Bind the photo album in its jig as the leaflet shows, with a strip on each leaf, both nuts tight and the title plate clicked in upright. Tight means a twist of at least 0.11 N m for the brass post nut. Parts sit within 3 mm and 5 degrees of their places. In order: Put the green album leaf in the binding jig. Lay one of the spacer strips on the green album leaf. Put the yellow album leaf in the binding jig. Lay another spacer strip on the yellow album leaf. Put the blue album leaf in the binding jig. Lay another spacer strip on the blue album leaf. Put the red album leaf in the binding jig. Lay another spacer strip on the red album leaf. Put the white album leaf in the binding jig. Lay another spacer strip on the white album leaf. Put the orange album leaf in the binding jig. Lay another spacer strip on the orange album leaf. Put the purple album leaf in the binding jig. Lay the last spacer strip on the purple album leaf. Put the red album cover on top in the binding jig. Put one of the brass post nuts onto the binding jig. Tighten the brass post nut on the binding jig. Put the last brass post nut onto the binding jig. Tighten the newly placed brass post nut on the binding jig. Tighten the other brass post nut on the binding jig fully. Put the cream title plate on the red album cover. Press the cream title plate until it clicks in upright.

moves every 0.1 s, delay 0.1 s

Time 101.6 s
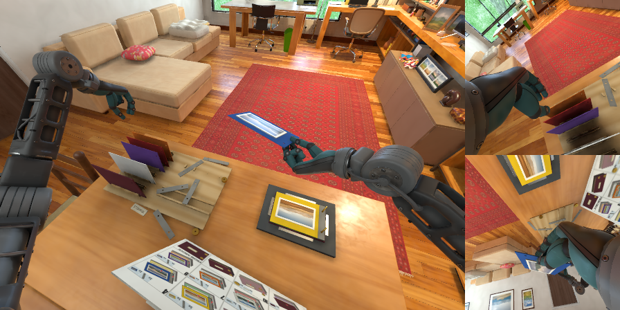C549 R543588337461500592453586480000t514539624i524550625m506553624r490543555e616586224 L402599389500600494464495407020t515471624i524436625m506435625r490460566e385591291

R545511480506493484500
R542514479506492483500e514496468
R539516478505492483500
R537518476505492484500
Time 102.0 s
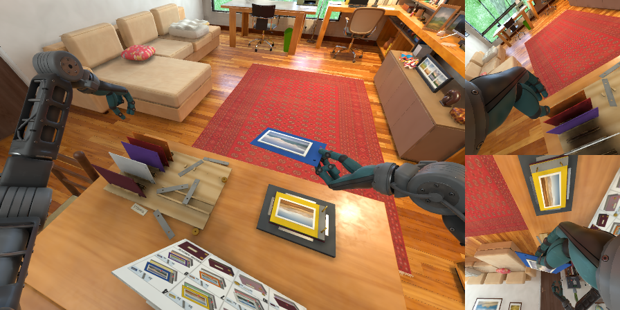C549 R562592329452501588476596485000t514539624i524550625m506553624r490543555e623585210 L402599389500600494464495407020t515471624i524436625m506435625r490460566e385591291

R534523475504492484500
R531526475504491485500
R526526478503492486500
R521523482502493489500
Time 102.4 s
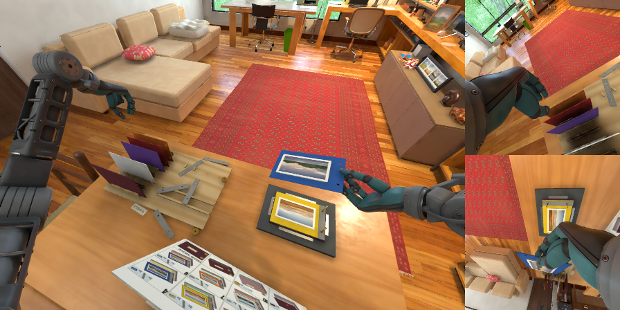C549 R576601318443508581500600491000t514539624i524550625m506553624r490543555e626585196 L402599389500600494464495407020t515471624i524436625m506435625r490460566e385591291

R514517487501495492500
R509511492501497495500
R503505497t504517493m500492496
R501502499
